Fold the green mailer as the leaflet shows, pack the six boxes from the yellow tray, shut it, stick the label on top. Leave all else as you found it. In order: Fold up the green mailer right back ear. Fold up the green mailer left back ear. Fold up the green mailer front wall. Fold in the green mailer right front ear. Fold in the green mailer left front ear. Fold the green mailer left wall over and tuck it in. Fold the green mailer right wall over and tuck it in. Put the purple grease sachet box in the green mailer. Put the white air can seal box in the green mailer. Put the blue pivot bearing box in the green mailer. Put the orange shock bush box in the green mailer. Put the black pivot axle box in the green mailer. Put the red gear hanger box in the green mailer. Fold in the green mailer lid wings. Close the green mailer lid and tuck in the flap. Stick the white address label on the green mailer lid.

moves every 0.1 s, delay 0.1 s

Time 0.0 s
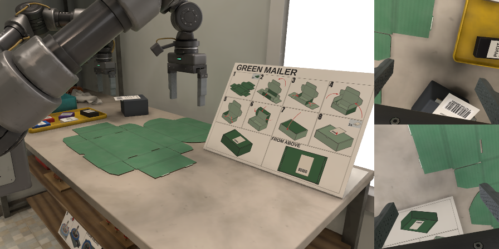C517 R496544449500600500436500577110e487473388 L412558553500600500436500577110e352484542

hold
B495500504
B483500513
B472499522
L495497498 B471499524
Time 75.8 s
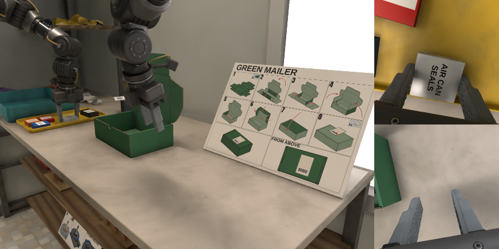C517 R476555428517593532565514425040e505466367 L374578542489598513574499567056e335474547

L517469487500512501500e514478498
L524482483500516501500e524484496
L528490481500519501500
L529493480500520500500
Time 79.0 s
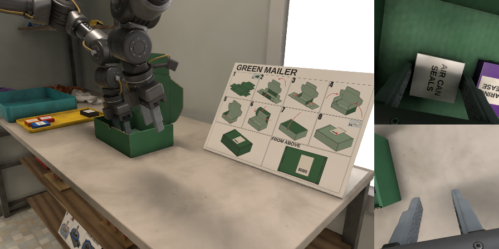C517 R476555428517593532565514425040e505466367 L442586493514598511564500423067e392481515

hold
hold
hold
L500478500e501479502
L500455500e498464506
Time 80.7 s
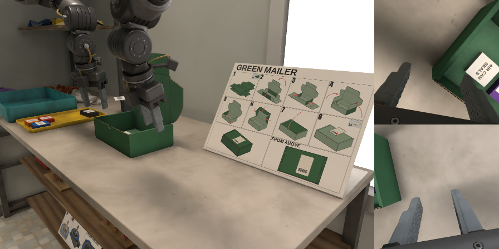C517 R476555428517593532565514425040e505466367 L412561504506598517594500466070e374462531

L462505514500480500500
L462507514500480500500
L462506514500480500500
L461506514500481501500
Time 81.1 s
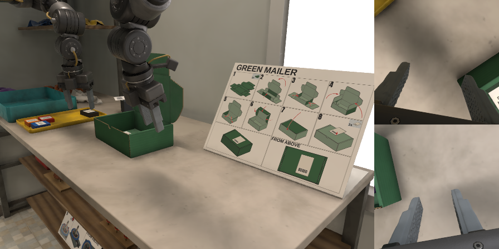C517 R476555428517593532565514425040e505466367 L397563510502598518600499494070e364464538

L462506513500481501500
L462506513500480500500
L461506514500480500500e468501512
L461506514500480500500
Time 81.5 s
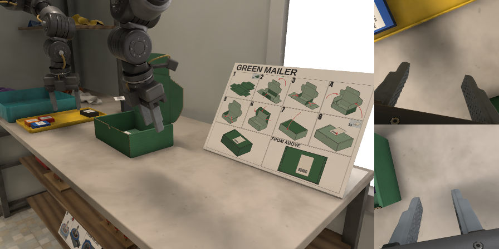C517 R476555428517593532565514425040e505466367 L381566515496598517598500522070e351466543

L462506514500481500500
L462507513500480500503
L462506513500480500500
L461506513500480501500
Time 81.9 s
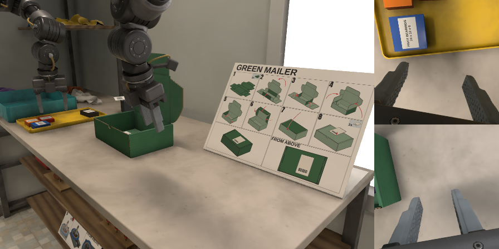C517 R476555428517593532565514425040e505466367 L366568521492598516588499548073e337468547

L461506513500481501500
L464505513500482500500
L477503508500488500500
L491501503500495500500
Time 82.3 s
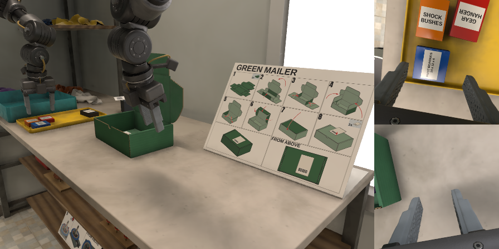C517 R476555428517593532565514425040e505466367 L352571526488598513574500568073e321469548

hold
hold
hold
hold
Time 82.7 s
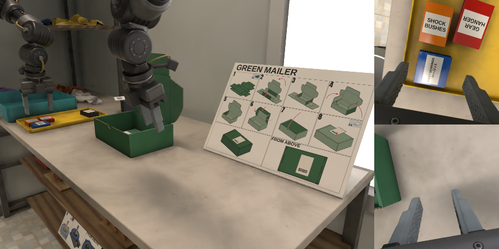C517 R476555428517593532565514425040e505466367 L353570526488598513574500568073e321469548

L500516497500499500495
L501532494e511521501
L501539494500499500497e511526500
L501532497e504526498
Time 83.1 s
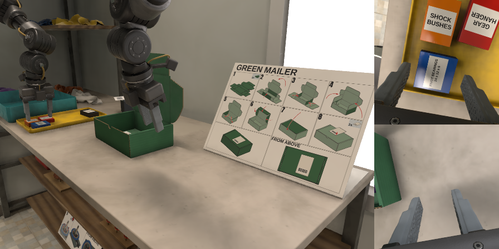C517 R476555428517593532565514425040e505466367 L353581524488598513573500569067e325476548

L499519499
hold
hold
L501500500500501500495
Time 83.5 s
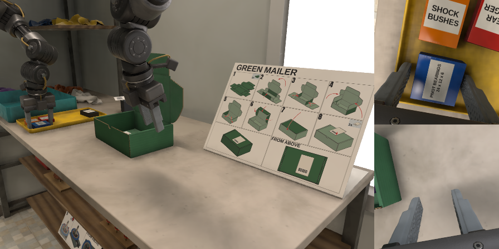C517 R476555428517593532565514425040e505466367 L353585524488598513573500569067e324481547

L501500500
L500500500500500500495
hold
L500500500500500500495
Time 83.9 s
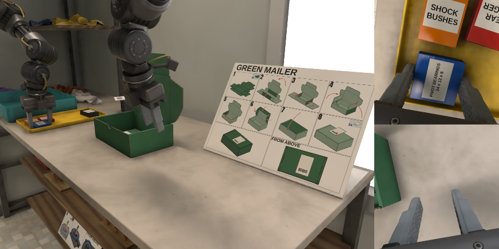C517 R476555428517593532565514425040e505466367 L353585524488598513573500568056e324481547

L500500499
hold
hold
L500500500500500500495
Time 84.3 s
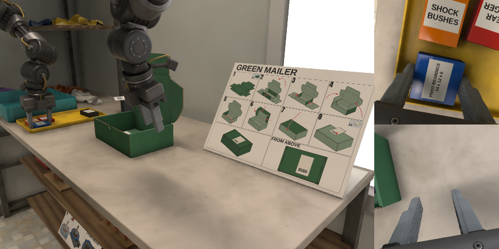C517 R476555428517593532565514425040e505466367 L353585524488598513573500568055e324481547

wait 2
L501477500
L504456499500501500500
L515454494500506500500
L527469487500513500500
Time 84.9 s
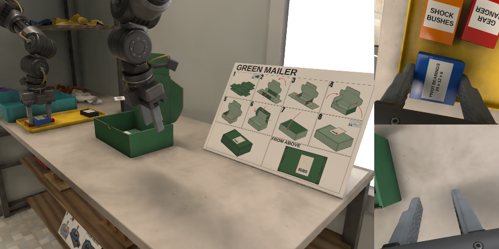C517 R476555428517593532565514425040e505466367 L354575524489598513574500567055e325473548

L538483483500518501500e548488496
L544490482500520500500e553491493
L547492481500521500500e555491489
L546493480500521500500e555485485
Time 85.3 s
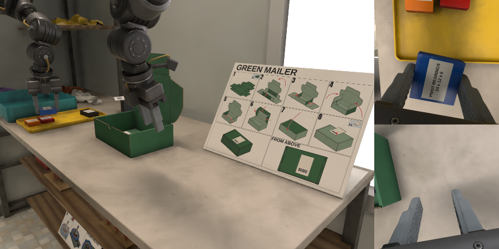C517 R476555428517593532565514425040e505466367 L369568517492598516588500547055e345469545

L544493480500520500500e551485483
L545493480500520500500e544489483
L546493479499521499500e539494482
L545494480500521499500e537494481
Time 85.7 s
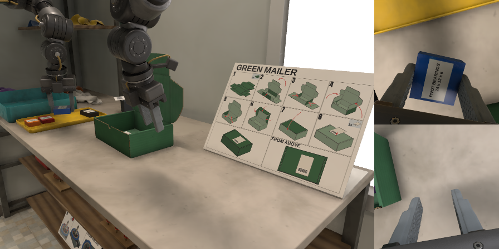C517 R476555428517593532565514425040e505466367 L387566509496598517598500520055e364464538

L545493481500521499500
L544493480500521500500
L545493479500521500500
L545493479500521500500
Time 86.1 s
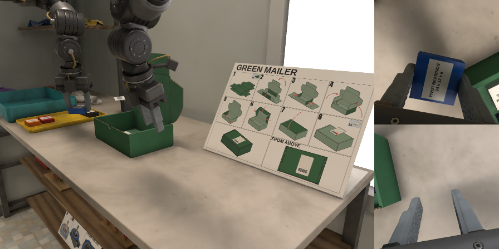C517 R476555428517593532565514425040e505466367 L408563499502598517599500487055e377462529

L545493480500520500500
L545493480500520499500
L545494480500521499500e526494475
L545493479500521499500
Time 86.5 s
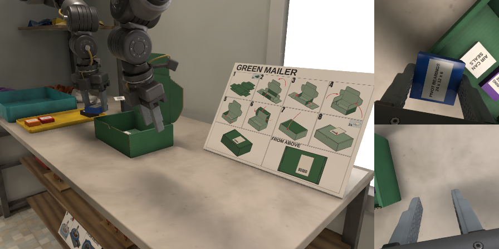C517 R476555428517593532565514425040e505466367 L424561492506598516593500463055e388461520

L545493479500521500500
L544493479500520500500
L543495481500520499500e519503477
L540499482500520499500
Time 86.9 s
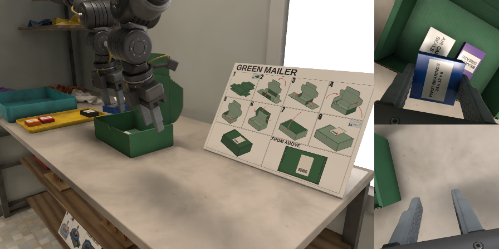C517 R476555428517593532565514425040e505466367 L442558484510599514578500437055e397460509

L531514485500515500500
L522529490500509500500
L511543495500504499500
L503548499
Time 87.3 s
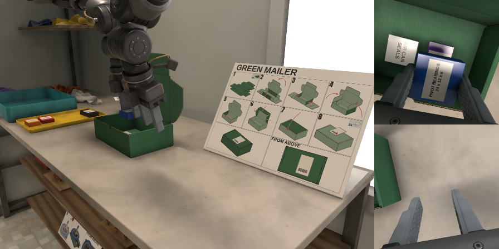C517 R476555428517593532565514425040e505466367 L454565478513599511565500424055e403468502

L499544501
L498532501500500500515
L498516500500500500510
hold
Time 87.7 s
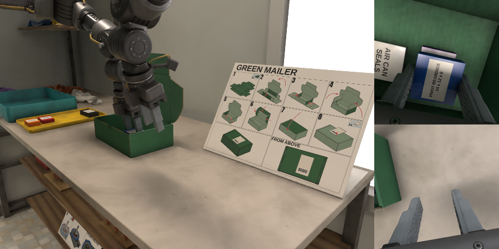C517 R476555428517593532565514425040e505466367 L454581478513599511564500423055e403479500

hold
hold
hold
L500478500
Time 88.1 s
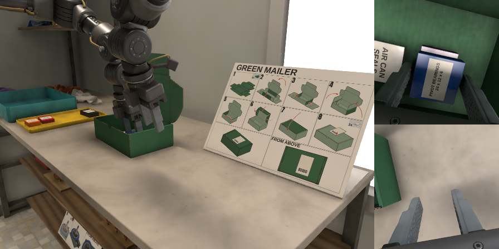C517 R476555428517593532565514425040e505466367 L454581478513598511565500424065e403479500

L500455500
L497443501e494455510
L490447504e492457510
L475464512
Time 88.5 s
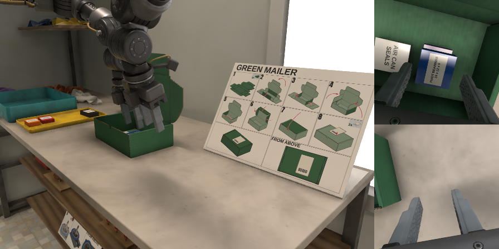C517 R476555428517593532565514425040e505466367 L453564478514598511564500424065e401464504

L460484520500500500503
L450499526
L448504527500499501504
L448506525
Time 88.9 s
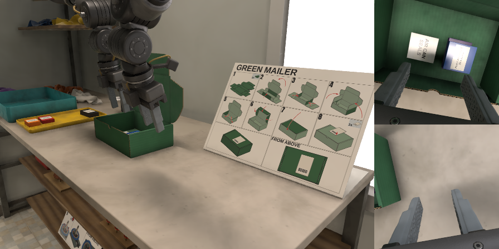C517 R476555428517593532565514425040e505466367 L437558487514598512565500424069e389459518

L448507524
L449507524e462501531
L448507525499499500500e458500530
L448506525499499500503
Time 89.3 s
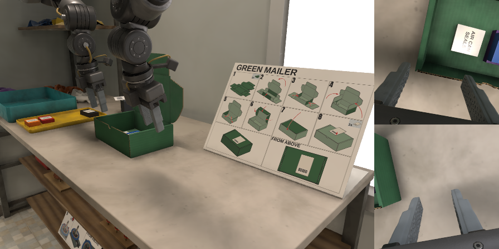C517 R476555428517593533565514425040e505466367 L416561497513598512565500424069e374460531

L447506526
L448506525
L448507525500499501500
L449507525
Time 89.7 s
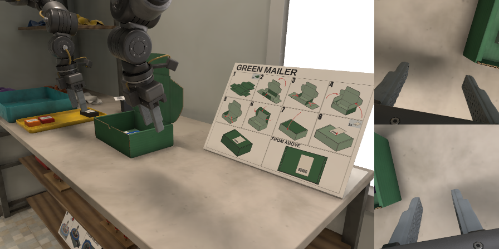C517 R476555428517593532565514425040e505466367 L395563507514598511566499425072e353462542

L448506525501499500503
L449506525
L448507525e423518508
L448507525500499501500e421518501
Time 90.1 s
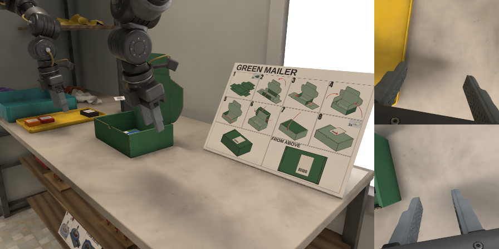C517 R476555428517593532565514425040e505466367 L372566519514598512567500425075e325467548

L448506525
L448506525
L448507525500499500503
L448506525
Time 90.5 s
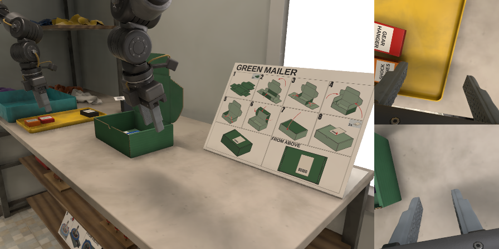C517 R476555428517593532565514425040e505466367 L354569528513598512567500426075e293472544

L452505523
L469503515e461506480
L487502506e484506490
L499500501
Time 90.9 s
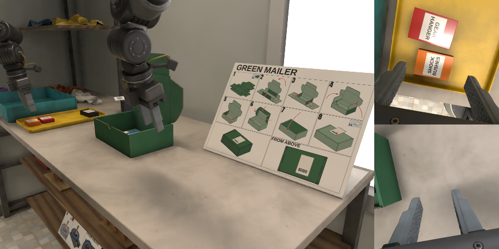C517 R476555428517593532565514425040e505466367 L338570536513598512568500427078e275474536

hold
hold
hold
hold
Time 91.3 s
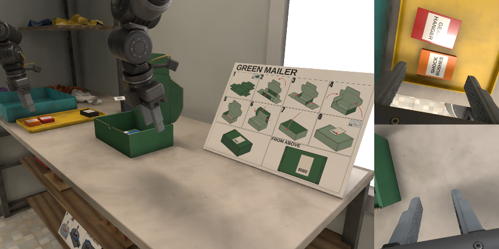C517 R476555428517593532565514425040e505466367 L338570536513598512568500427078e275474536

L501517501
L502533502
L501539501
L500532501
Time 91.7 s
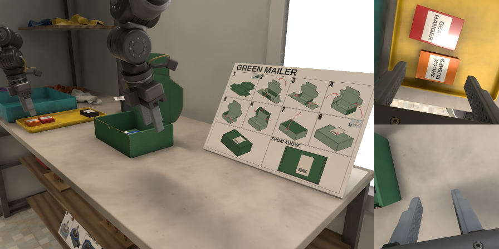C517 R476555428517593532565514425040e505466367 L339579536513598512568500427078e279477538

L499520500
hold
L500500499500500500500
L500499500500500500495
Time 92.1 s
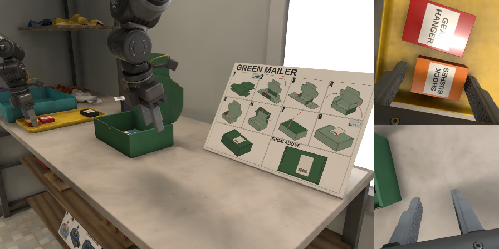C517 R476555428517593532565514425040e505466367 L339586536513598512568500427078e281480538

hold
hold
L500500500500500500495
hold
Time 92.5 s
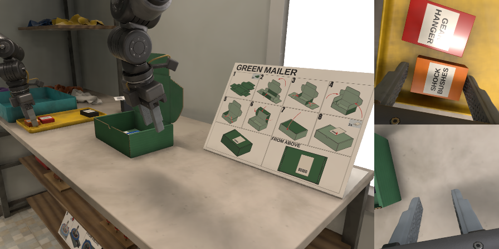C517 R476555428517593532565514425040e505466367 L339586536513598512568500427068e281479538

L500500499500500500495
hold
L500500500500500500495
hold
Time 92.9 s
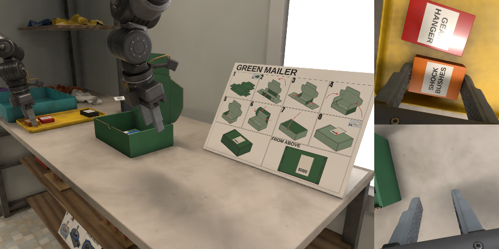C517 R476555428517593532565514425040e505466367 L339586536513598512568500427062e281480538

hold
L500499500500500500495
hold
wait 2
L501477499
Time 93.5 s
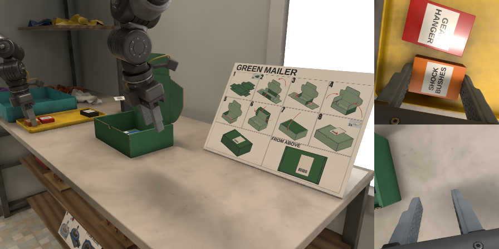C517 R476555428517593532565514425040e505466367 L339585536513598512568500427061e281479538

L505456498
L520455491e512482507
L537469484
L550482480
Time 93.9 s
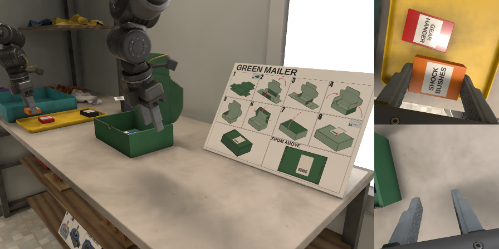C517 R476555428517593533565514425040e505466367 L346570533513598512568500427061e285474541

L555489479500501501500
L555492478
L554492477500501500500e576493511
Re500500501 L554492477e574491505
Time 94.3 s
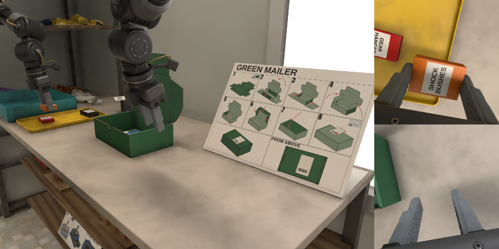C517 R476555428517593532565514425040e505466367 L368566524512599512567500426061e315472548

L554492477e572492499
L555492477500501499500e568493494
L555492477e565492489
L555492477
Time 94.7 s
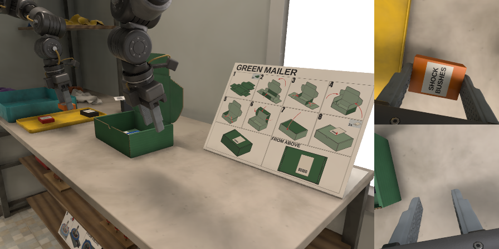C517 R476555428517593532565514425040e505466367 L390564515513598512566500425061e343469545

L555491477499501500500
L553492478
L554492478500501500500
L555492478
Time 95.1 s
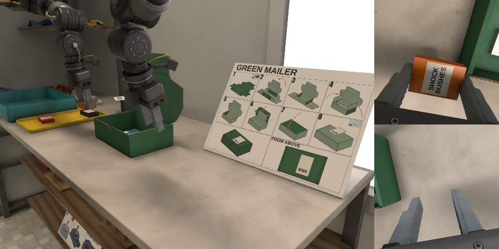C517 R476555428517593532565514425040e505466367 L412560506513599511566500425061e365467537

L554492477500501499500e546494472
L554492477
L552496478
L541513483
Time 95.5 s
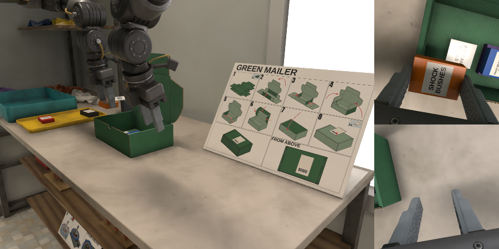C517 R476555428517593532565514425040e505466367 L436558495513599511565500424061e383465525

L529531488
L514546495
L504551499
L499544501
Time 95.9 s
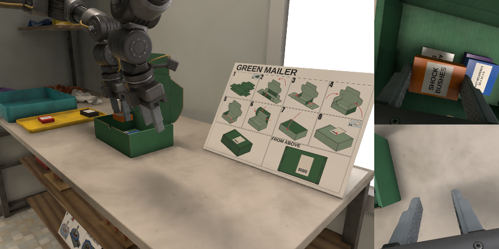C517 R476555428517593532565514425040e505466367 L442573493513599511565500424061e390477518

L498532501501501500514
L499516500501501500510
L499506500
hold
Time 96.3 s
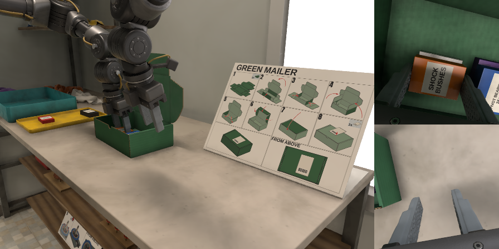C517 R476555428517593532565514425040e505466367 L441582493513598511564500424071e390483517

hold
L499500500
hold
hold
L500477500e500481503
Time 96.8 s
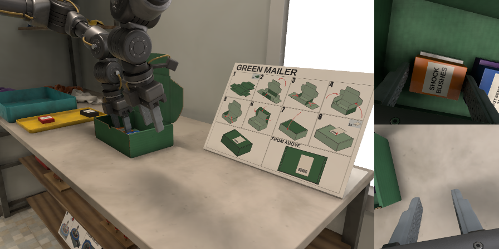C517 R476555428517593532565514425040e505466367 L441582493513598511564500424071e390483517

L500455500e497465507
L499441502e496457509
L495446505500498500500e491461510
L490464514500492500500e488474511
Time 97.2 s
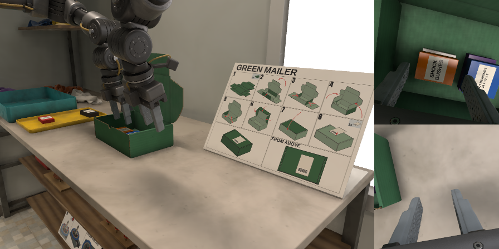C517 R476555428517593532565514425040e505466367 L440562494514598512565500424071e388469520

L485481522499485501497
L480497529499481501500e482495515
L478503533500480500500e481491515
L476506533500480500500e482494514
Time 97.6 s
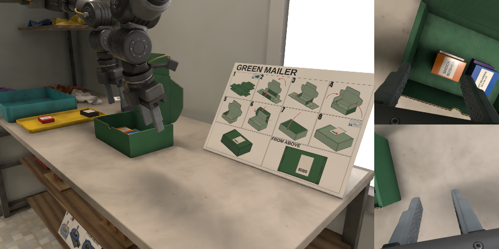C517 R476555428517593532565514425040e505466367 L435558503511599513579500438068e381464526

L476505532500480500500
L476506533500480500500
L476507533500480500500
L476506534500480500497
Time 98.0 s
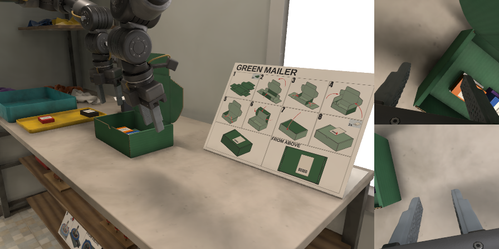C517 R476555428517593532565514425040e505466367 L425560516507599516593500463068e373465533

L476506533500480500500
L476505532501480501500
L476505532501480501497
L477505532500480500500
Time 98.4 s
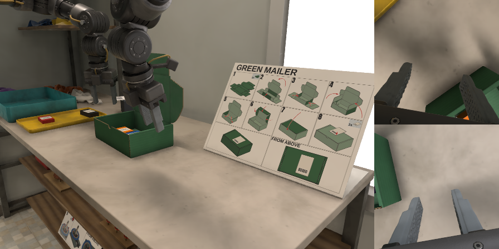C517 R476555428517593532565514425040e505466367 L415563531501598517600500494064e364467538

L476506533500479500500e480503509
L476506533500479500500e481502508
L476506532500480500500
L476506531500481500497
